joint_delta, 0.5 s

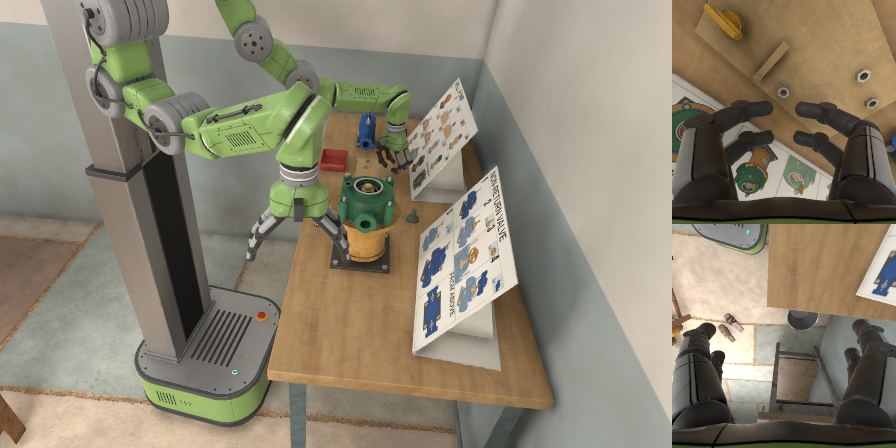R joints 24 -22 92 46 110 158 71, 445 -359 308, 0 -1 -100, 96 28 0, 126, tips 18 -82 142, 18 82 142, -18 82 142, -18 -82 142. L joints 25 23 12 48 149 94 89, 542 422 39, 6 8 -100, -78 62 0, 21, tips 18 18 130, 18 -19 130, -18 -19 130, -18 19 130. Torso joints 826. Base. Camera 619 -922 836, -15 77 -62, 97 23 5

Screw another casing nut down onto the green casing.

R500500491507504496504500t500499500i500500500m500500500r500500500 L500536454439539401543496t500497500i500503500m500502500r500498500 T503 B500500500
